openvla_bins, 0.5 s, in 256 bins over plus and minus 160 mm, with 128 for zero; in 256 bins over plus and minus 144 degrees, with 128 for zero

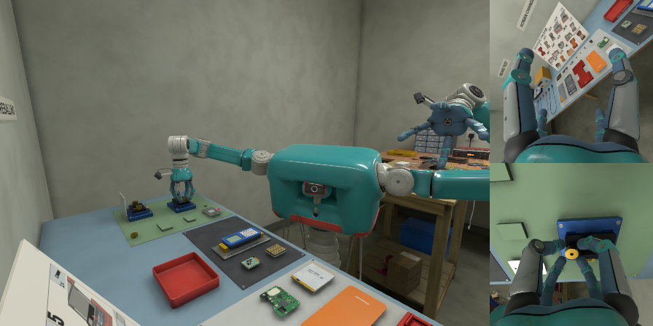R -245 139 955, 3 98 20, 19 -21 96, 27, tips 0 -20 123, 21 0 123, 0 20 123, -21 0 123. L 435 -59 539, -70 51 -50, -60 -6 80, 126, tips 0 73 123, 73 0 123, 0 -73 123, -73 0 123. Base. Camera 370, -2 -98 -20

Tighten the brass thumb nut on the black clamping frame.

128 128 128 128 135 129 28 128 135 128 122 128 128 128 124 128 136 128 128 128 128 128 128 128 128 255 128 128 128 128 128 128 128 128 128 128 128 128 128 128 128
